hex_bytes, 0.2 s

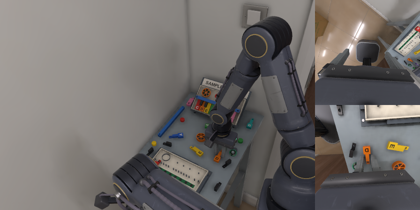R 142 879 647, 0 100 0, -84 0 54, 20. L -86 637 261, 0 100 0, 14 0 99, 110. Base. Camera 901, -8 68 73, 99 12 0

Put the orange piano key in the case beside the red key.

7FE800823800800800D16800800800800800800000800800800
